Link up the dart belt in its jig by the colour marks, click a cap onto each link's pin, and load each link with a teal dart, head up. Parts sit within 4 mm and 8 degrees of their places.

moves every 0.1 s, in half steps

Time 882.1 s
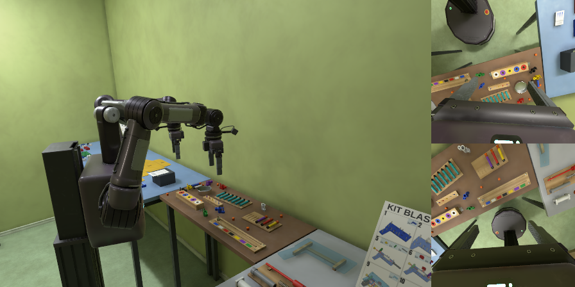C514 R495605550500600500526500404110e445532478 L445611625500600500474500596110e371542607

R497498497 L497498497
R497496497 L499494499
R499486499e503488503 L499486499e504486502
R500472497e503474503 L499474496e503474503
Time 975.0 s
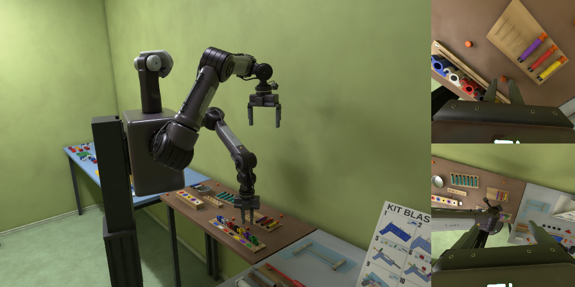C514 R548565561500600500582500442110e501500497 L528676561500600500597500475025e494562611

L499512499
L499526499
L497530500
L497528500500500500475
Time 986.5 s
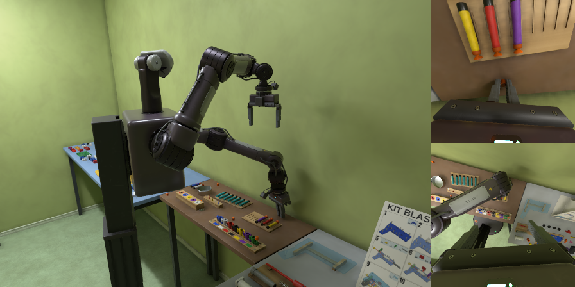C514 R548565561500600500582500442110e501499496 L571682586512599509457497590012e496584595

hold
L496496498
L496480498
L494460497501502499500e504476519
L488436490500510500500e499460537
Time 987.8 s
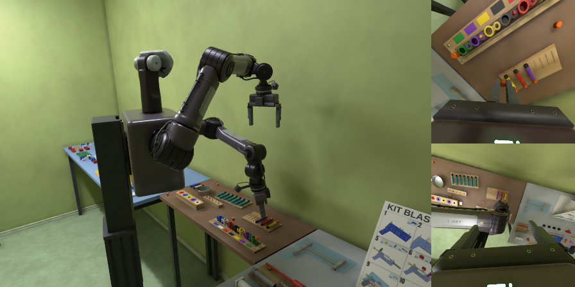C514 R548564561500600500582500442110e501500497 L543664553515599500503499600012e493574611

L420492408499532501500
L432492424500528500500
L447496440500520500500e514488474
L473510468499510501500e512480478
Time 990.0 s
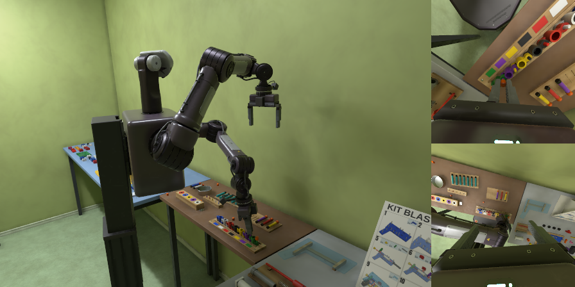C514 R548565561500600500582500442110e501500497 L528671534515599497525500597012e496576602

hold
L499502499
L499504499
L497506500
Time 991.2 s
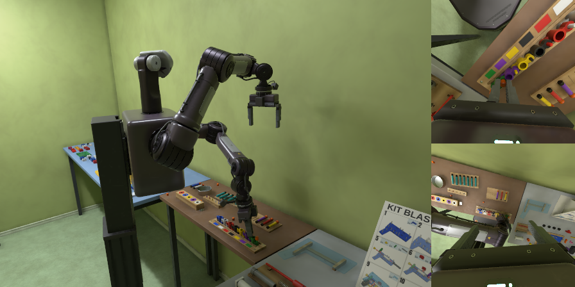C514 R548565561500600500582500442110e501500497 L528673534515599497525499597012e496577601

L497522500
L499526501500500500500
L497528503
L497526503
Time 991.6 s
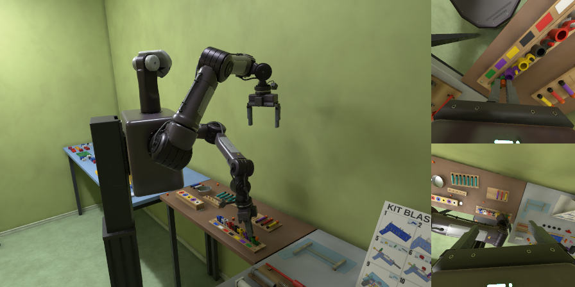C514 R547565561500600500582500442110e501500497 L528673534516599496525500597012e496578601

L496514501
L496502501
L496498501
hold
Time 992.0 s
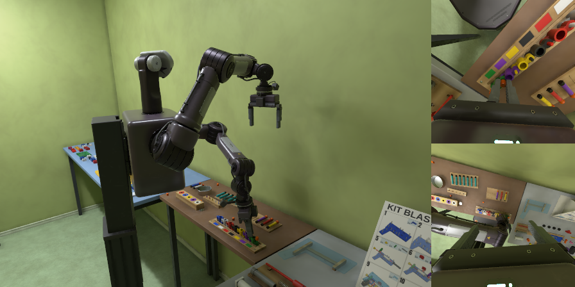C514 R548565561500600500582500442110e501500497 L529673534515599496525500597012e496578602

hold
hold
hold
hold
L499494499
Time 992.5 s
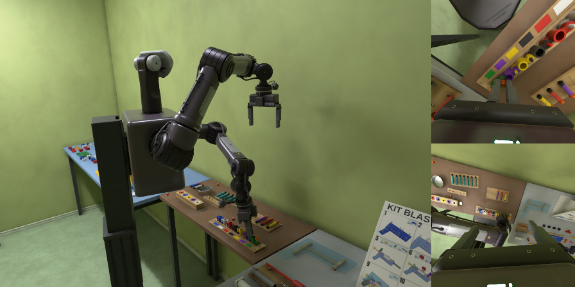C514 R548565561500600500582500442110e500500497 L528673534515599497525499597012e496578602

L499492499
hold
L497496500
hold
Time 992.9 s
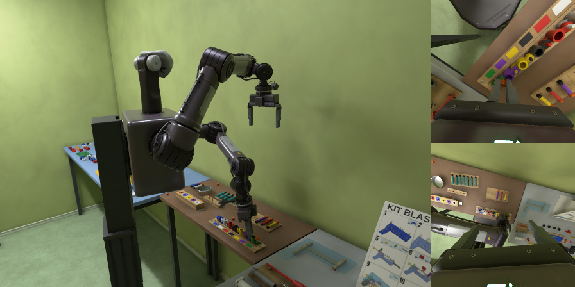C514 R548565561500600500582500442110e500500497 L528672534515599497525500597012e496577602

hold
hold
hold
L500500500
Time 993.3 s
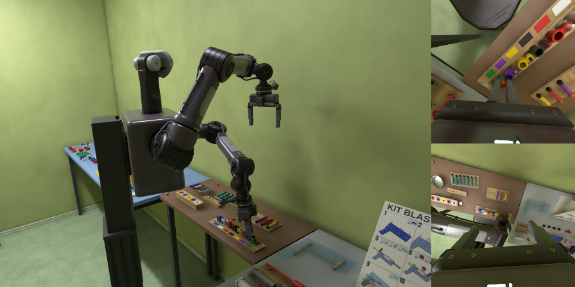C514 R548565561500600500582500442110e500500497 L528672534515599497525500597012e496577602

L501500501
hold
hold
hold
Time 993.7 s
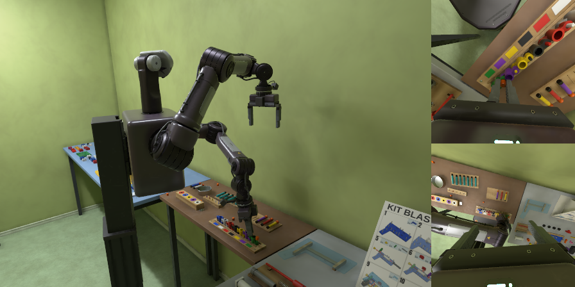C514 R548565561500600500582500442110e501500497 L529672535515599497525500597012e496577602

L499502499
L497506497500502500511
hold
hold
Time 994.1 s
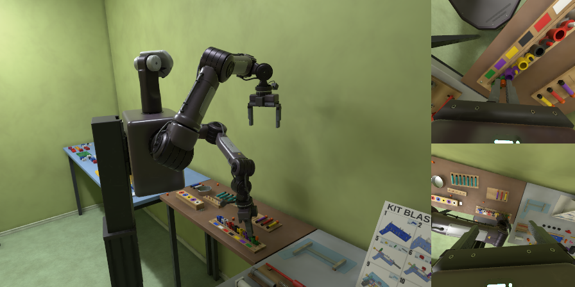C514 R548565561500600500582500442110e501500497 L528673534515599496526500597012e496578602

hold
hold
hold
hold
L499486501e503484503
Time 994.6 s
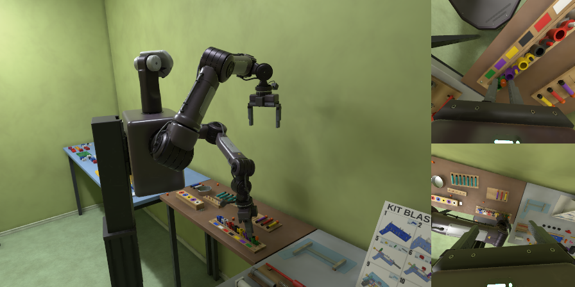C514 R548565561500600500582500442110e501500497 L528673534515599496526500597023e496578602

L497474508e501480510
L489474535501500504503
L476484566501500507500
L471492592501500507500
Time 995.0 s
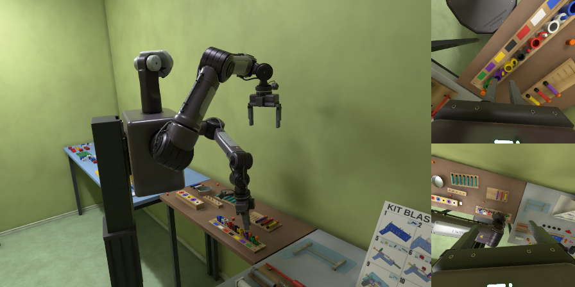C514 R548565561500600500582500442110e501500497 L525668544512599497526500597026e494574609

L467498606502500509500e458482582
L466500610502500509500e453478579
L466498608502500509500
L466498605504498510500
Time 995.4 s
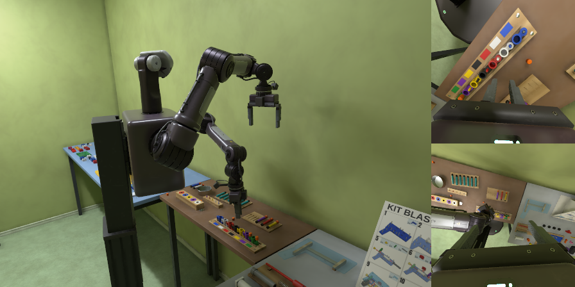C514 R548565561500600500582500442110e501500497 L518668569505600498526500597026e483570627

L468500598502498509500
L476508580501500507500
L482516554503500506500
L490524528
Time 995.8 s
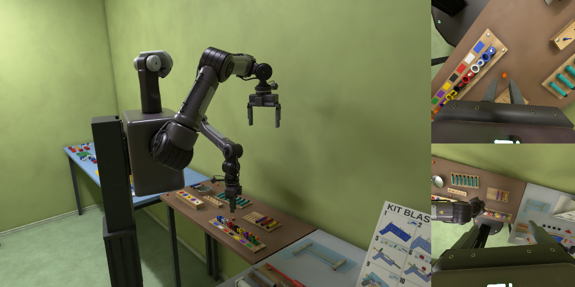C514 R548565562500600500582500442110e501500497 L513671585500600500525500597026e472569637

L497526506e504506496
L499520499
L500512497
L499506499
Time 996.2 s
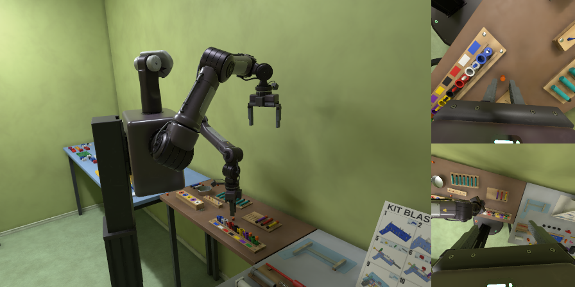C514 R548565561500600500582500442110e501500497 L513675585500600500525500597026e473571636

L499502499
L499500499
hold
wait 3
L499498496
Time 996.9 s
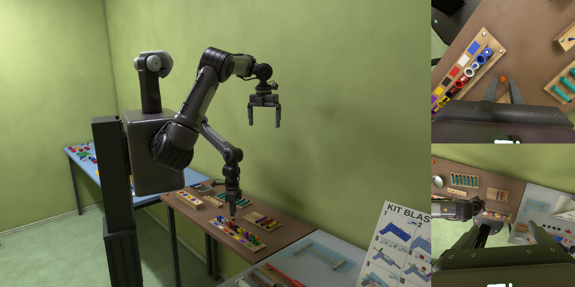C514 R548565561500600500582500442110e500500497 L513676585500600500525500597026e473571636

hold
hold
hold
L499512496
L499526496
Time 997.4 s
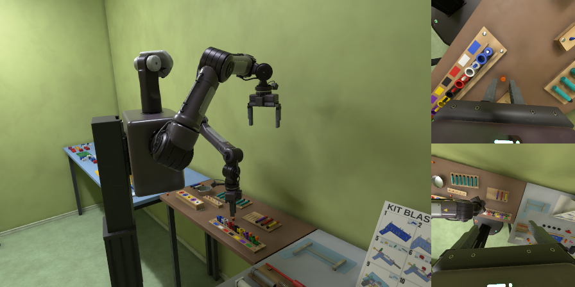C514 R548565561500600500582500442110e500500497 L513677584500600500525500597026e473572636

L500530497
L499526499
L499516499
hold
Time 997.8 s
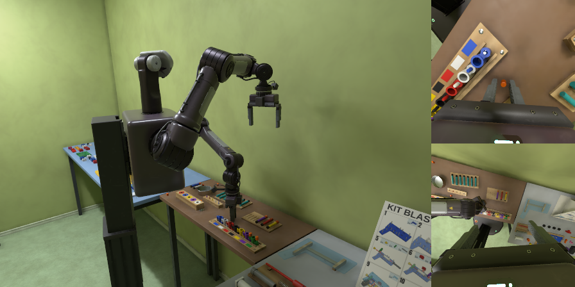C514 R548565561500600500582500442110e500500497 L513682584500600500525500597026e474575634

hold
L499498499500500500474
hold
hold
hold
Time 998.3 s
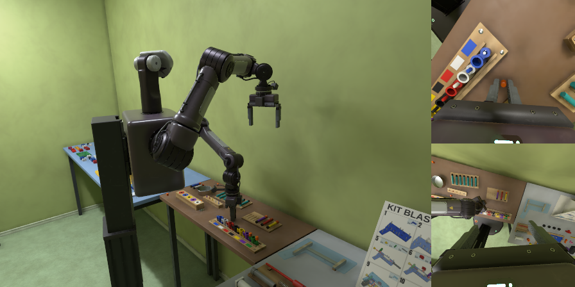C514 R548565561500600500582500442110e500500497 L513682584500600500525500597012e474575634

hold
hold
L500496497
L500484497
L499468496
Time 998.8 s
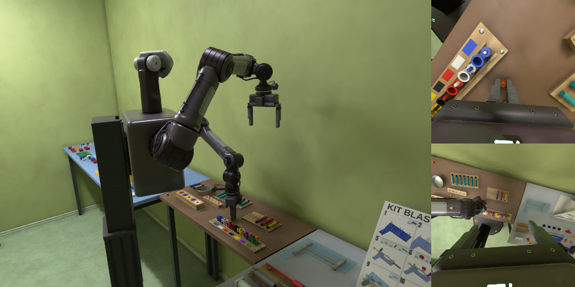C514 R548565561500600500582500442110e500500497 L513681584500600500525500597012e474574635

L499446493
L501430483
L509438448e532474476
L518458413e559484449
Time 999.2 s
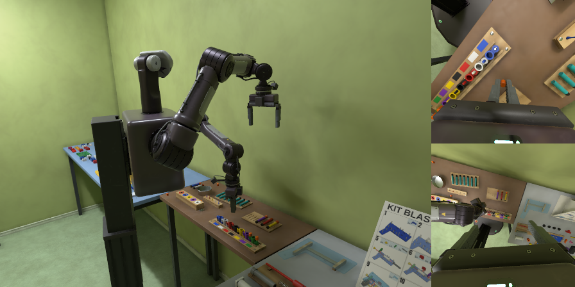C514 R547565562500600500582500442110e501500497 L514669579501600500525500597012e476569634

L523474395
L523484389
L521486390e560502415
L518488399e555486412
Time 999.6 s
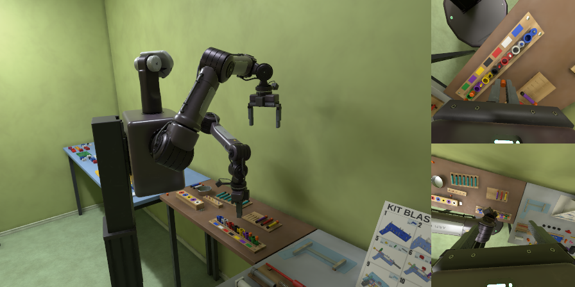C514 R548565561500600500582500442110e500500497 L520664556500600500525500597012e490569617

L516490417e541484424
L512494437
L506508465
L500524489
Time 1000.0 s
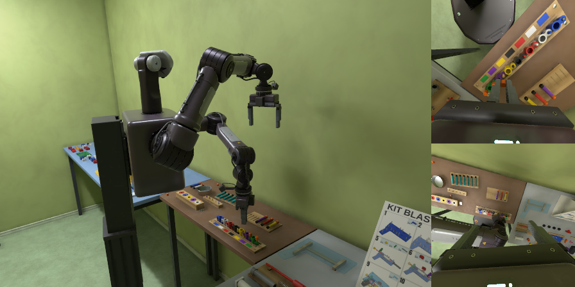C514 R548565561500600500582500442110e500500497 L523664542500600500525500597012e497568604

L499524501
L499516501
L499510501
L499506499
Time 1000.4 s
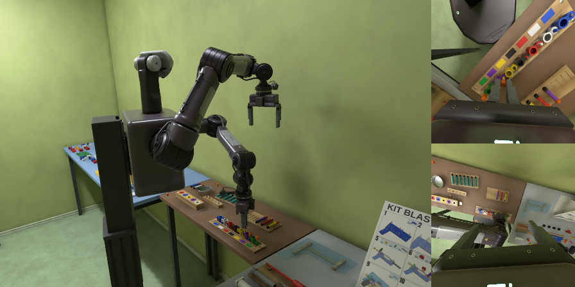C514 R548565561500600500582500442110e500500497 L523668542500600500525500597012e496570604

hold
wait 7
L497500500
L497500503
hold
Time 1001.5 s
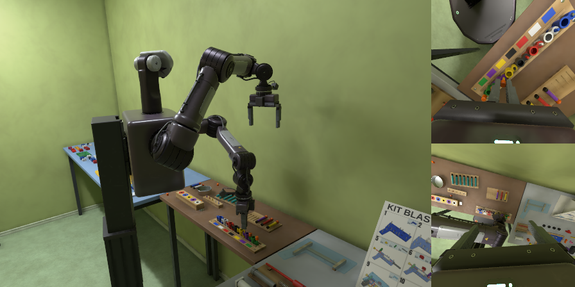C514 R548565561500600500582500442110e500500497 L523669542500600500525500597012e496570604

hold
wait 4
L497504500
L497510500
L499510499499500499500
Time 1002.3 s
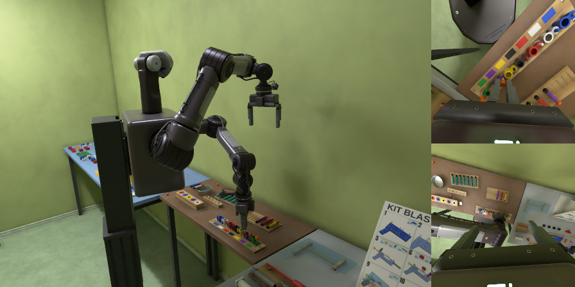C514 R548565561500600500582500442110e500500497 L523670542500600500525500597012e496571604

L499506499
L500504500
L500504500
L499504499
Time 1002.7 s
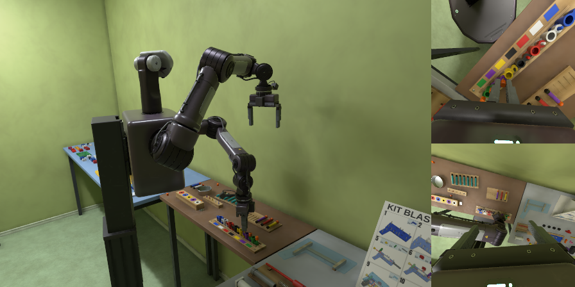C514 R548565561500600500582500442110e500500497 L523671542501600499525501597012e496572604

L499504499
L497504500
L497504500
L499504501
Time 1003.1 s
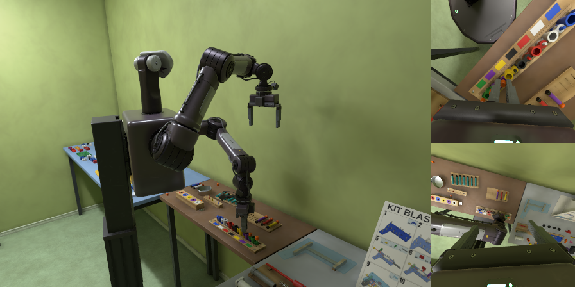C514 R548565561500600500582500442110e500500497 L523673542501600499525501597012e496573604

L500506500
hold
hold
hold
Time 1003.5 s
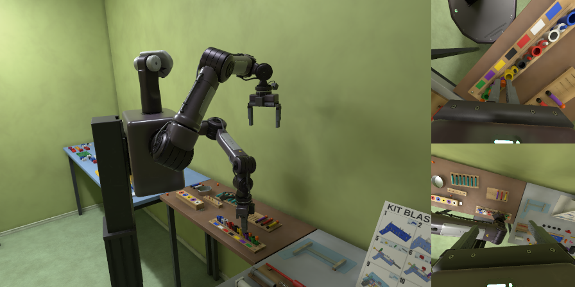C514 R548565561500600500582500442110e500500497 L523673542501600499525500597012e496573604

L499508499
L499514499
L497522500
L497528500
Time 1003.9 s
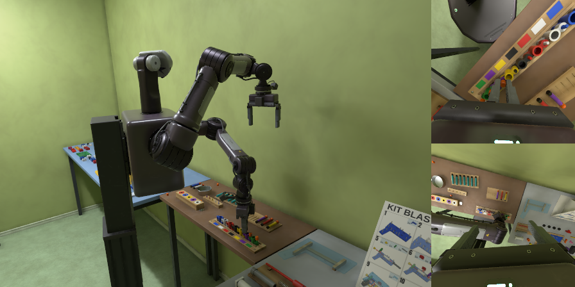C514 R547564561500600500582500442110e501500497 L523674542501600499525500597012e496573603

L497528500
L496526501
L497514500
L497502500e501494499
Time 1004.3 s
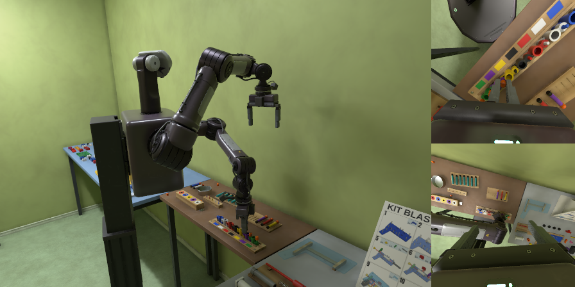C514 R548565561500600500582500442110e501500497 L523674542501600499525500597012e496574603

L497494500
L496490498
L496490498
hold
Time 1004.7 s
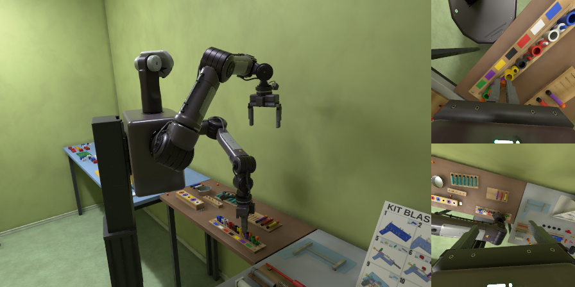C514 R548565561500600500582500442110e501500497 L523673542501600499525500597012e496572604

hold
hold
hold
L497504500500502500500
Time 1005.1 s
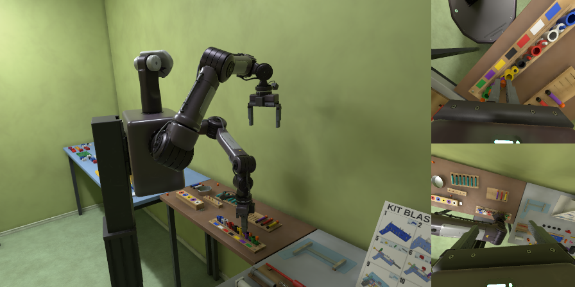C514 R548565561500600500582500442110e501500497 L523672542501600499525501597012e496572604

L496508498501502499511
hold
L499500499
hold
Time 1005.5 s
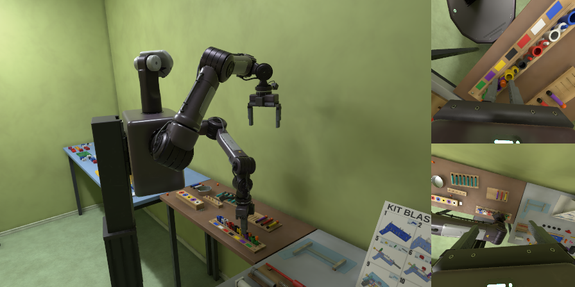C514 R548565561500600500582500442110e501500497 L523674542501600500526500597023e496573603

L499496499
L497484500
L494472508500498500500
L479474536500490500500
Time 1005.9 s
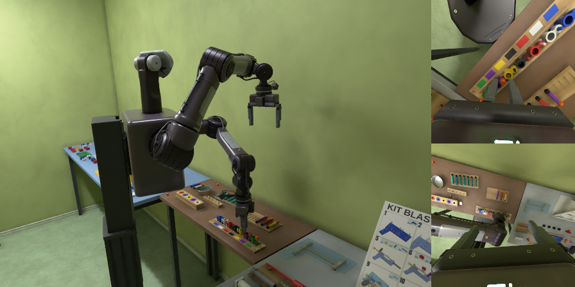C514 R548565561500600500582500442110e501500497 L523671543501600500526500597023e496571604

L462484568500484500500
L451492591499480501500e454488589
L446498601499478501500
L443500604500478500500
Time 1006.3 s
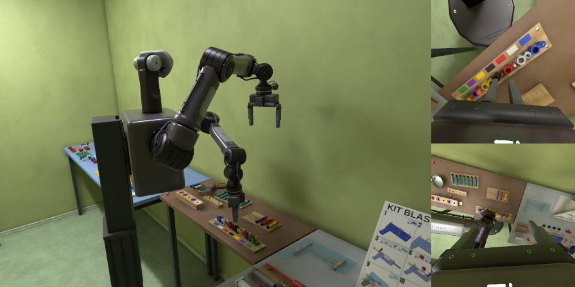C514 R548565561500600500582500442110e501500497 L514668558501600499513500599023e486569623

L441500604501480501500
L442498602501480501500e416486577
L445498603501478501500e406486573
L443500604501478501500e397484568
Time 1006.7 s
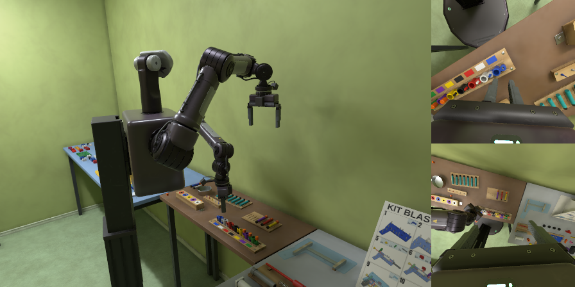C514 R548565561500600500582500442110e501500497 L500668584501600500495500600023e466566641

L443500604500478500500
L445498603500478500500
L443498604501478501500
L443500604501478501500
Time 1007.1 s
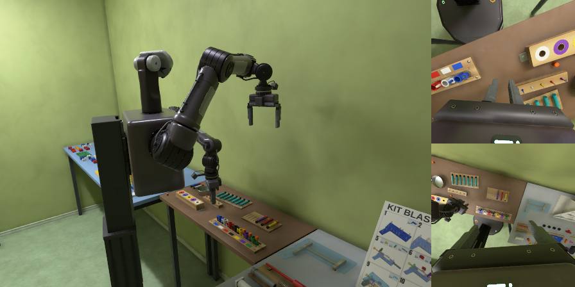C514 R548565561500600500582500442110e501500497 L488668608500600500478500598023e439564651

L444500601501478501500
L445498600501480501500
L448500597500480500500
L457508578500482500500
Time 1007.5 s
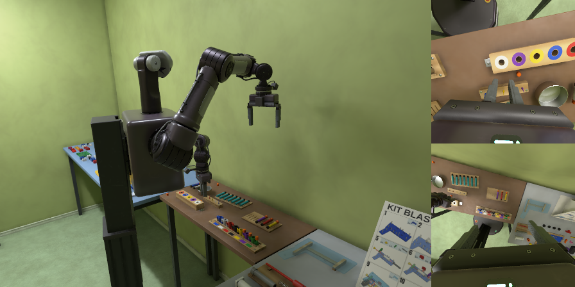C514 R548565561500600500582500442110e501500497 L475669630500600499463501593023e414564651

L468516554503486500500
L485522528503492500500
L495524507
L500518497
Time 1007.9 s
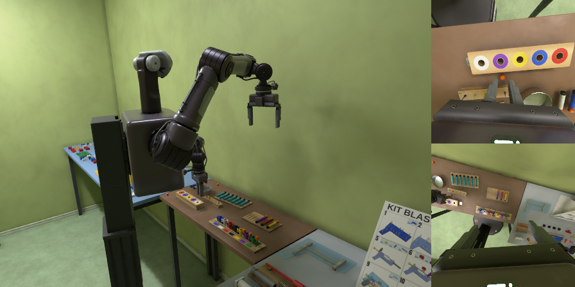C514 R548565561500600500582500442110e501500497 L471673638500600500457500590023e410564651

L500512497
L499506499
L499502499
hold
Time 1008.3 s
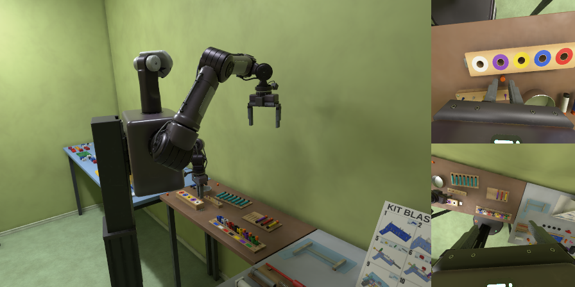C514 R548565561500600500582500442110e501500497 L471676638500600500457500590023e411564651

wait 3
L499498496
hold
hold
L500498497
hold
hold
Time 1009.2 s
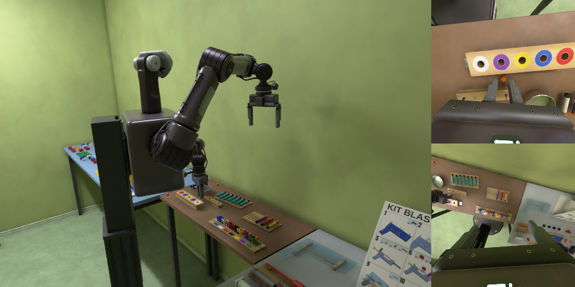C514 R548565561500600500582500442110e501500497 L472676637500600500457500590023e411564651

L499510499
L500524497
L500530497
L499528499500500500477
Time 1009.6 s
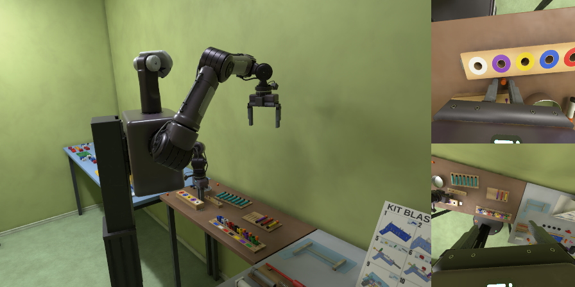C514 R548565561500600500582500442110e501500497 L472680637500600500457500590023e414565651

L497516497
hold
L499498499
hold
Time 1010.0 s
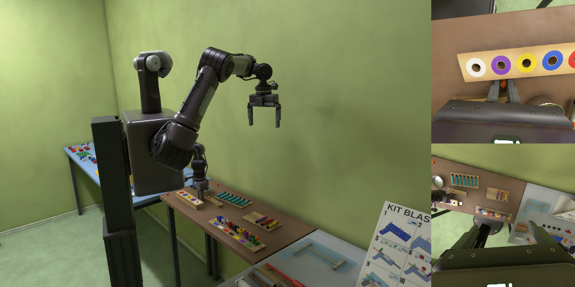C514 R548565561500600500582500442110e501500496 L472682637500600500457500590012e415566652

hold
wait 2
L500496497
L500484497
L499466496
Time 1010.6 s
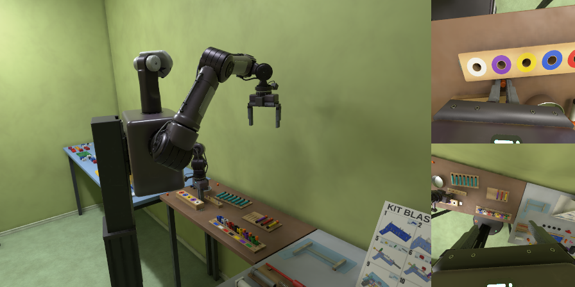C514 R548565561500600500582500442110e501500497 L472681637500600500457500590012e415566651

L500440492500504500500
L508426479500512500500
L526442446500518500500
L543466414500522500500
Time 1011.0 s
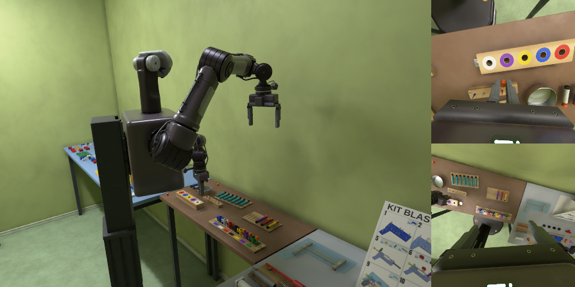C514 R547564561500600500582500442110e501500496 L474668632500600500464500593012e412564651

L552484397501524501500e603500511
L554492393501522501500e620500503
L552492395500522500500e621502492
L548492393499522499500e617504482
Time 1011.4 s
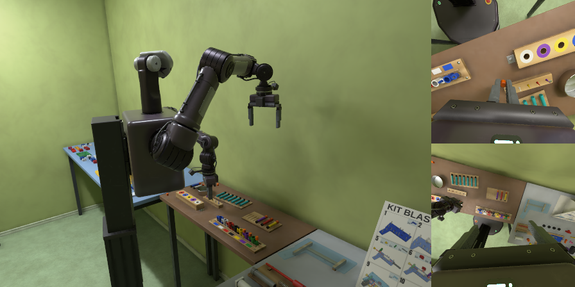C514 R548565561500600500582500442110e501500497 L487666609500600501481499598012e437564652

L548492393499522499500
L551494393500522500500
L552494395500522500500
L552494395500522500500
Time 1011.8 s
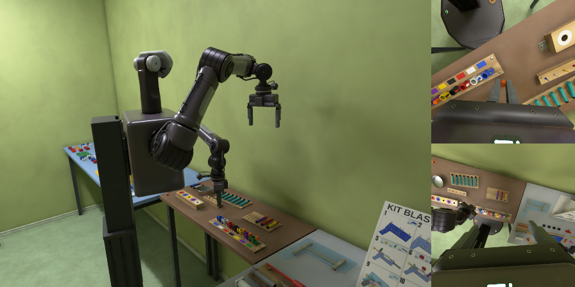C514 R548565561500600500582500442110e500500497 L498665586500600501498499600012e463567643

L551492393500522500500e602504428
L551492393500522500500e595500417
L551492396499522499500e580506415
L548492401499520499500e566506418
